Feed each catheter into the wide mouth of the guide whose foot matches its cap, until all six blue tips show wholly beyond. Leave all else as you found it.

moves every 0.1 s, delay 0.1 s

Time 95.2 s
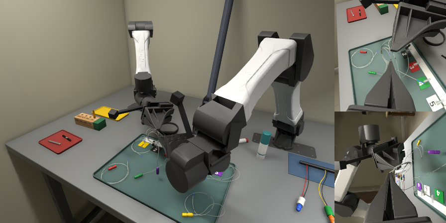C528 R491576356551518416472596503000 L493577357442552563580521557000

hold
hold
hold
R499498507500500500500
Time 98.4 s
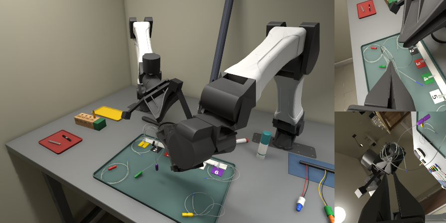C528 R492568356536519409539586534013 L492569351437559550574528561000

R496514492521525458500 L495469480488492505500
R496514492520525458500 L496470481489492505500
R495511492518526457500 L496473483
R493509491516527457500 L497475486491495505500
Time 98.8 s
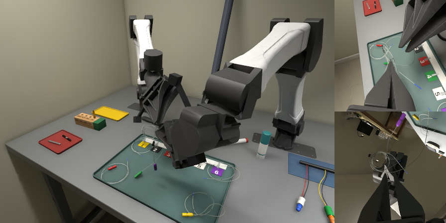C528 R491570353526523406572560535013 L492566349435562544571531562000

R493508491514526458500 L497478487
R493509491512526460500
R494508492510523464500
R494507493509521469500
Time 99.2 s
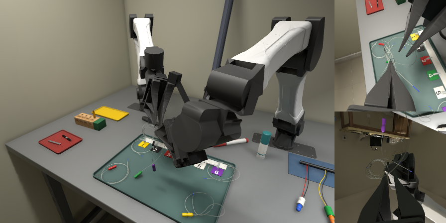C528 R490571351516525405594526523013 L492565348434563542571532563000

R493505494507517477500
R494503495
hold
hold
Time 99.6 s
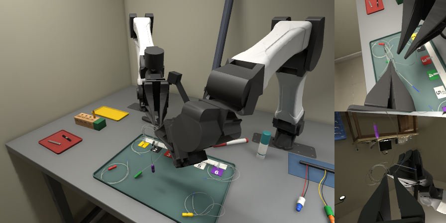C528 R490571350510527404599505512013 L492565348434563541571532563000

hold
R495503496502504498500
R495502496502504498497
R498501496502505496496
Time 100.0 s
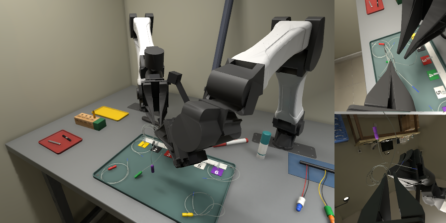C528 R490572351509528404599503510013 L492565348434563541571533563000

R500500496502507494500
R501500496503509491500
R501501496503511489500
R501502496503512488500
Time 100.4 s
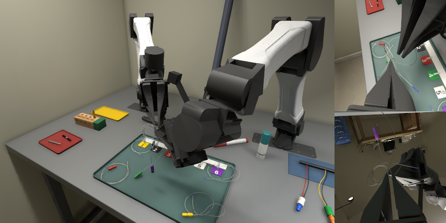C528 R490571350507528404600498507008 L492565348434563541571533563000

R502503496504512488500
R501504496504512488500
R500502495503511489500
R499502495503511489500
